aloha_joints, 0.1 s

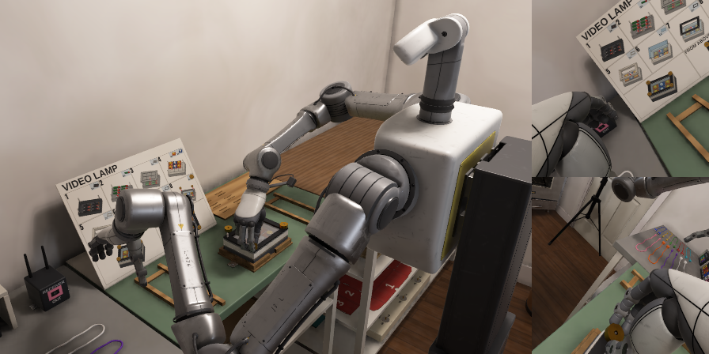R joints 78 33 -94 93 -70 35 135, 463 90 76, -1 2 -100, -24 97 2, 16, tips 16 34 134, 25 67 135, 6 65 135, -11 46 60. L joints 9 46 6 128 42 -93 25, 541 439 162, 0 -1 -100, -100 0 0, 104, tips 7 24 126, 25 -126 126, 7 -126 127, -11 -127 123. Torso joints 794. Base. Camera -246 914 830, 56 -70 -45, -78 -63 1
[0.158, 0.810, 0.103, 2.227, 0.731, -1.624, 0.437, 1.00, 0.007, 0.024, 0.126, 0.025, -0.126, 0.126, 0.007, -0.126, 0.127, -0.011, -0.127, 0.123, 1.361, 0.579, -1.633, 1.631, -1.223, 0.616, 2.351, 0.15, 0.016, 0.034, 0.134, 0.025, 0.067, 0.135, 0.006, 0.065, 0.135, -0.011, 0.046, 0.060, 0.794, 0.000, 0.000, 0.000]

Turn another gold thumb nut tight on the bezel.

[0.158, 0.810, 0.103, 2.227, 0.731, -1.624, 0.438, 1.00, 0.007, 0.023, 0.126, 0.025, -0.126, 0.126, 0.007, -0.126, 0.127, -0.011, -0.126, 0.123, 1.328, 0.553, -1.581, 1.573, -1.142, 0.745, 2.137, 0.02, 0.016, 0.036, 0.133, 0.025, 0.066, 0.134, 0.006, 0.064, 0.134, -0.011, 0.045, 0.061, 0.794, 0.000, 0.000, 0.000]
